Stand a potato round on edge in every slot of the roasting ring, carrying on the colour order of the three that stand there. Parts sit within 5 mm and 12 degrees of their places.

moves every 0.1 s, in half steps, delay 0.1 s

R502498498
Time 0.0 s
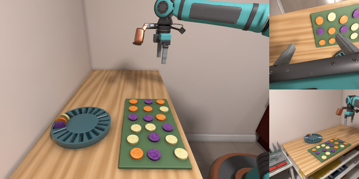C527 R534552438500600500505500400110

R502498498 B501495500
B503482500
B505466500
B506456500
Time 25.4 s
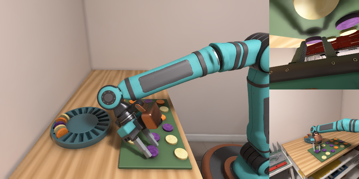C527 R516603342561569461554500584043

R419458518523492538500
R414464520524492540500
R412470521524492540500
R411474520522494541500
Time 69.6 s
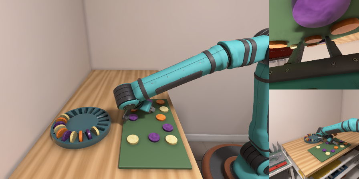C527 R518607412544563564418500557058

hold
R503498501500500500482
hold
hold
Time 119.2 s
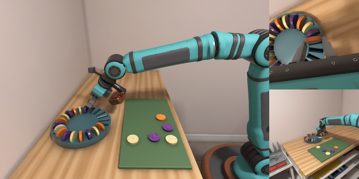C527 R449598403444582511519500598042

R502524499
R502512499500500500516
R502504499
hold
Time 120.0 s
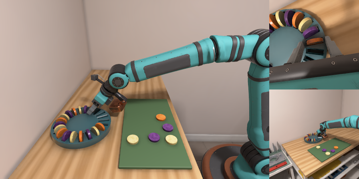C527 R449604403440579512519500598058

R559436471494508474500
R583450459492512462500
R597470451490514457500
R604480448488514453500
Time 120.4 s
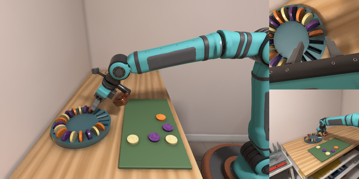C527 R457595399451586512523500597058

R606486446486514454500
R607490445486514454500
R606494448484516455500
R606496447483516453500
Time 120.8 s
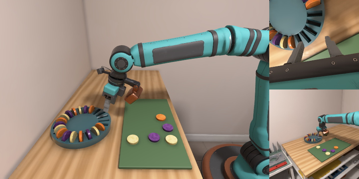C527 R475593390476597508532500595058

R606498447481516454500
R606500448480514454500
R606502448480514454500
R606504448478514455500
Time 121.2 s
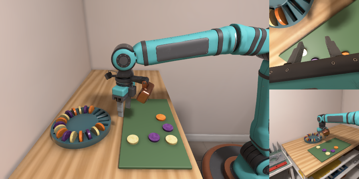C527 R493592381502600499540500592058

R606506448479514457500
R606508448477514458500
R604510448477514458500
R604512448475516457500
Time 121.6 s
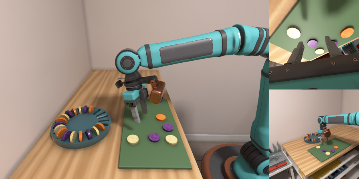C527 R510593372526595486548500588058

R603516451473516457500
R601520451473516459500
R592530456474514461500
R577538462476512467500
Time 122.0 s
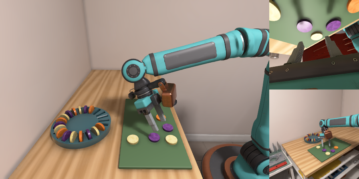C527 R528596364546583469556500583058

R551530476483508477500
hold
R510502498497502495500
hold
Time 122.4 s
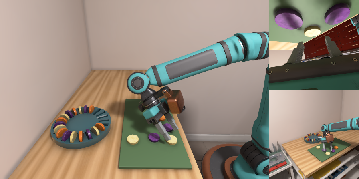C527 R538601359556571458560500580058

hold
R500520500493500490500
R499538498486500485500
R499540498488500484500
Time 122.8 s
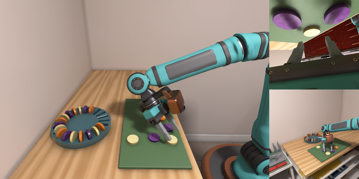C527 R538602359557570457560500580058

R500526500
R504508498
hold
hold
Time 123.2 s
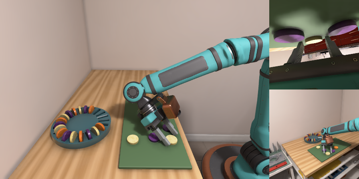C527 R538608358562563453560500580058

R500498500500500500482
hold
hold
R503498501
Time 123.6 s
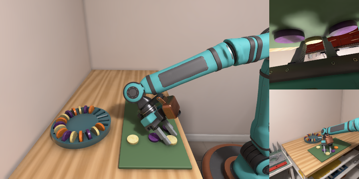C527 R538608358562563453560500580045

R501494502501500502500
R488472508506500508495
R472448515513498518500
R449438528520496528500
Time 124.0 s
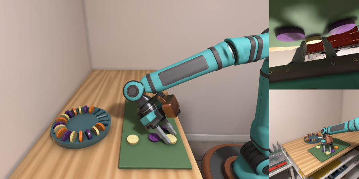C527 R536606359561565454560500580043

R433444536524496533500
R418456543526496536500
R413464546527496538500
R412470547527494538500
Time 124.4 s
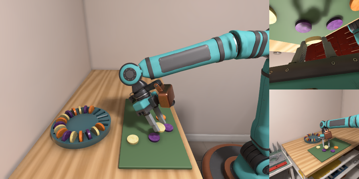C527 R524597365548581466558500581042

R410474547526494539500
R408480549526494538500
R408482548527496540500
R408484548526496541500
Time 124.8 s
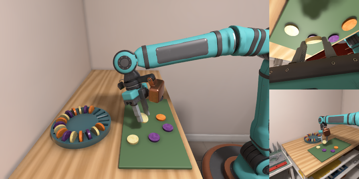C527 R509593373529594481556500583042

R408486548526496540500
R407488550525494541500
R406490549526494541500
R406490549524494541500
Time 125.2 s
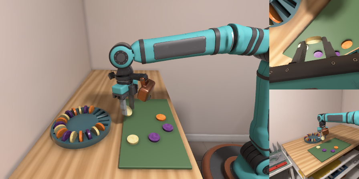C527 R492591382507600496553500585042

R406494550525496541500
R406498549525496541500
R405500551524496542500
R406502550523494542500
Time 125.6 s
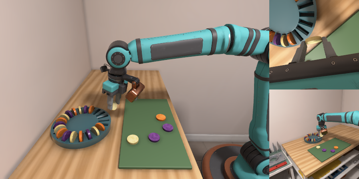C527 R476590390483598510551500586042

R407506549524494542500
R416518544522496538500
R428528536520496535500
R455524523513496525500
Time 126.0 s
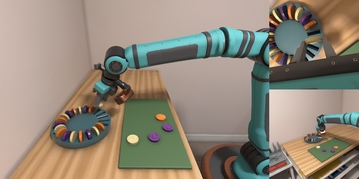C527 R460592399461589522549500587042

R478512511
hold
hold
R503500500
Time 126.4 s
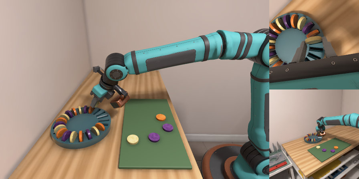C527 R456594401453585525547500588042

hold
hold
R503498500
R502498503
hold
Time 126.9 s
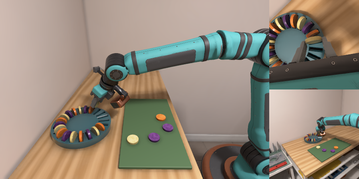C527 R456594401453585525547500588042

hold
hold
R500520497504502509500
R500542497510502517500
R499552496510500517500
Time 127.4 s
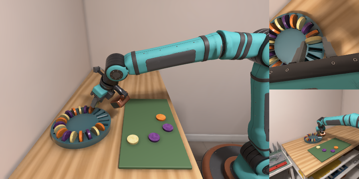C527 R456595401453584525547500588042

R500544497
R502526499
R503514500500500500515
hold
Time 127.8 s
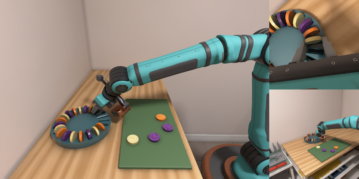C527 R455603401446579529548500588042

hold
hold
R503494498
R511470494496502495500
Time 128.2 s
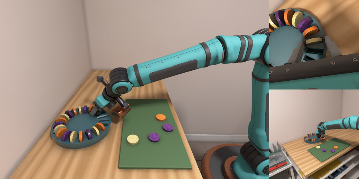C527 R456604401447579529548500588057

R521444488493502488500
R541438475487504477500
R558450464481506466500
R571468457478508462500
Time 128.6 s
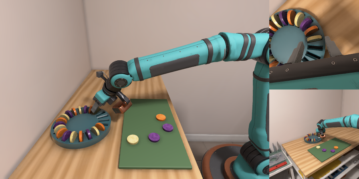C527 R459597399452583527549500587057

R576478454477508460500
R580486453475508461500
R581488451474506459500
R580492453474506459500
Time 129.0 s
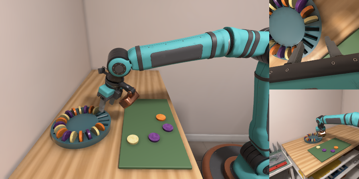C527 R471593391473595517553500585057

R580494453473506460500
R579498453474508460500
R580500454472508461500
R579502453473508460500
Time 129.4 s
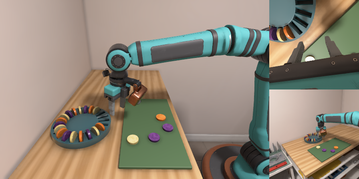C527 R484592383496600502556500583057

R579504453473508460500
R580504454472508461500
R579506456472508461500
R579508456471508462500
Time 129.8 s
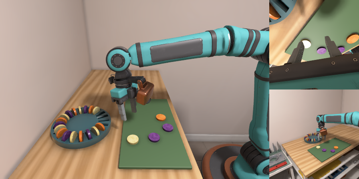C527 R497593375518597486560500580057

R578512455471508462500
R577516454469506462500
R576520456470506462500
R569530459469508465500
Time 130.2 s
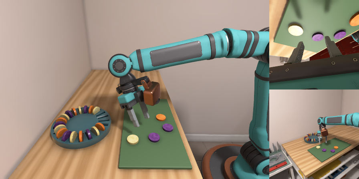C527 R510595367538587469563500578057

R559538465471508466500
R539530480480506477500
R520516491490502487500
hold
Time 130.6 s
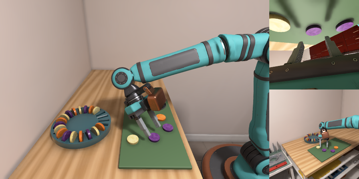C527 R520601361552572454566500575057

hold
hold
R501520502492500491500
R502536503486500483500
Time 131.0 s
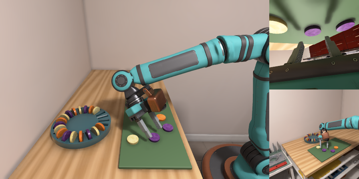C527 R521601361553571453566500575057

R502540503486500483500
R503526501
R504508500
hold
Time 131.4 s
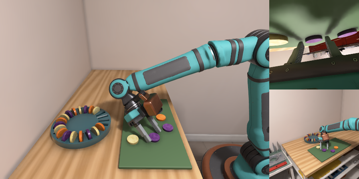C527 R521607361559563449566500575057

hold
R500500500500500500483
hold
hold
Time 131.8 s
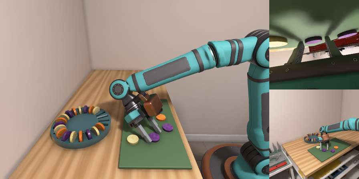C527 R521608361559563449566500575047

hold
R496486502504500507495
R490462508512500514500
R476444515520502523500
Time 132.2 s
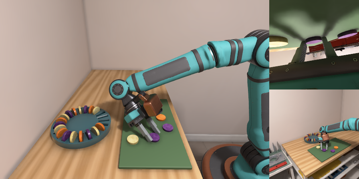C527 R521607362558563449566500575043

R463440523525502529500
R448450530528502533500
R440460533529502534500
R436466537530502533500
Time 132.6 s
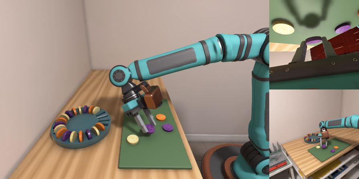C527 R515599365547577458567500574043

R437470538531502534500
R436476540532502534500
R435480540531502534500
R433480541530502535500
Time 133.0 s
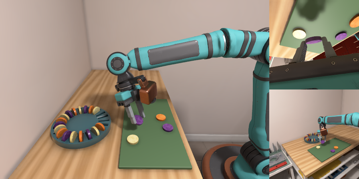C527 R504594372530591473568500574043

R433482541531504534500
R431484542532504534500
R431488542532502533500
R431490542532502533500
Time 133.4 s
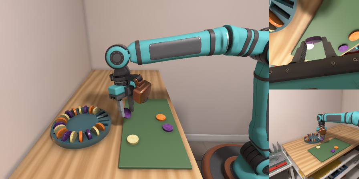C527 R492591379511599490569500572043

R432492541532502535500
R431494541533502535500
R431496541531502534500
R429500543532502533500
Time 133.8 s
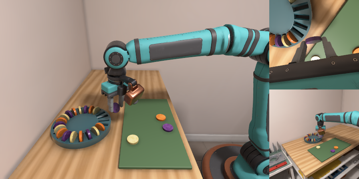C527 R480590386491599509570500572043

R431504543533502533500
R435514541533502532500
R441526536533502533500
R455528528527502527500
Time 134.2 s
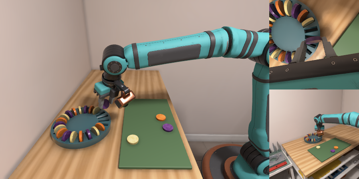C527 R467590393473593527571500571043

R475518516
hold
hold
hold
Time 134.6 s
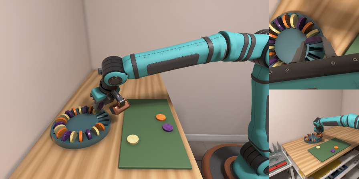C527 R461594397463585538571500570043

R500524500505500506500
R500546500511500513500
R501556498511500513500
R503544500
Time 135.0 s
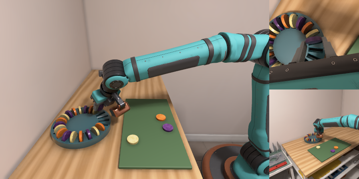C527 R461598397461583540572500570043

R503526500
R502512501500500500515
R503504499500500500500
hold
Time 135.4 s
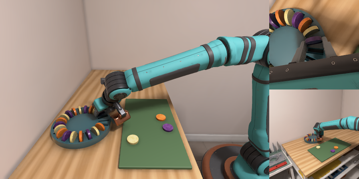C527 R461604397458580542571500570046

hold
R503492499
R510470500495500497500
R522446500490500490500
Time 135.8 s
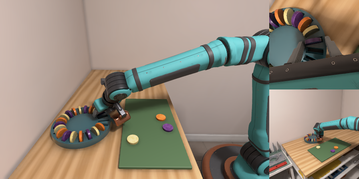C527 R461604396458580542571500570058

R544438499481502482500
R563450498474504474500
R577468496469504471500
R584478497466504468500
